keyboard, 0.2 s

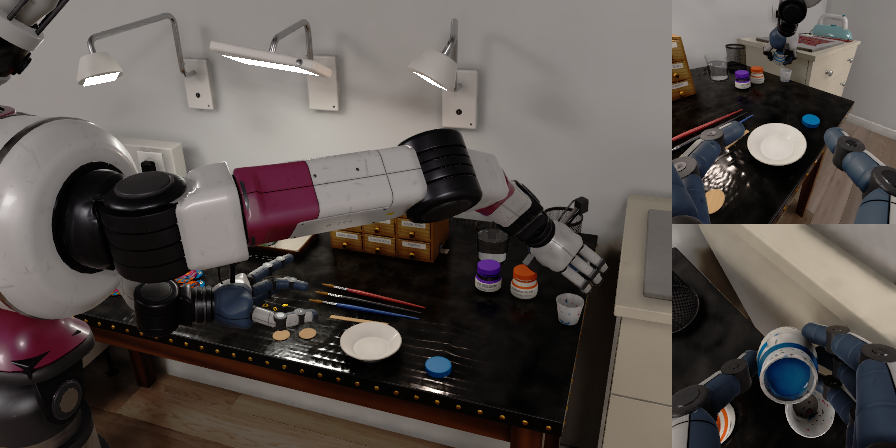R 404 678 1070, 63 73 27, 43 -3 -90, 43, tips 0 -28 144, 23 24 146, 0 32 147, -23 23 145. L -97 622 944, 97 14 20, 20 0 -98, 70, tips 0 45 145, 23 -102 129, 0 -43 147, -23 -102 129. Camera 757, -3 46 89, 100 7 0

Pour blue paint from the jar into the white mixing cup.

R> x14
